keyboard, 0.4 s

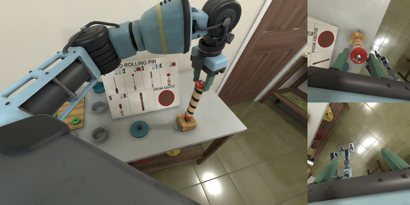R 428 167 -1, 0 100 0, 91 0 -42, 110. L 178 274 346, 12 99 5, 36 0 -93, 51. Base. Head 25 48. Camera 572, 0 74 67, 100 0 0

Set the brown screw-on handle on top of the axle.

L> a18 r46 w5 q3
